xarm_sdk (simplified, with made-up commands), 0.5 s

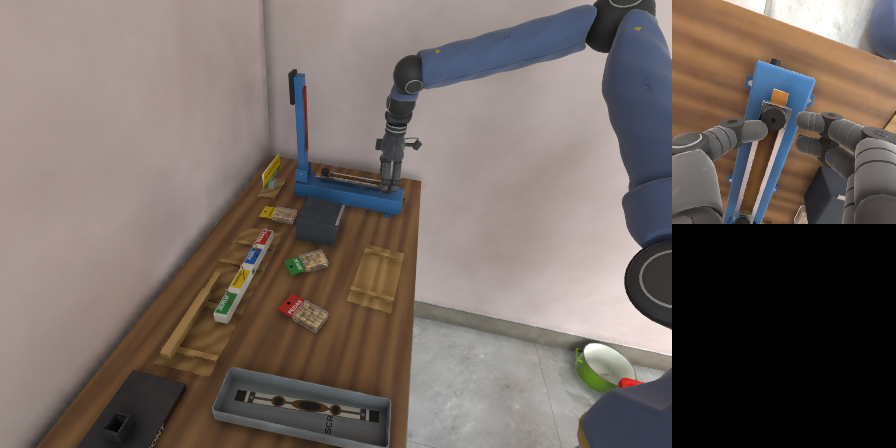R 313 -907 91, 1 -1 -100, 17 99 -1, 31, tips 0 -30 160, 15 22 159, -15 25 160. Base. Camera 683 -1 679, -19 -76 -62, -98 18 7
arm.set_servo_cartesian([312.9, -906.6, 91.0, -179.6, 0.4, 170.3])
arm.set_gripper_position(172)
arm.move_thumb(0.0, -30.3, 160.1)
arm.move_index(15.2, 21.5, 159.1)
arm.move_middle(-15.2, 24.6, 160.1)
base.move(0.0, 0.0, 0.0)

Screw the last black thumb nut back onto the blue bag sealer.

arm.set_servo_cartesian([281.6, -918.4, 91.1, -179.9, 0.2, 170.0])
arm.set_gripper_position(138)
arm.move_thumb(0.0, -22.8, 156.9)
arm.move_index(15.2, 24.2, 160.1)
arm.move_middle(-15.2, 24.8, 160.0)
base.move(-0.2, 0.3, 0.0)
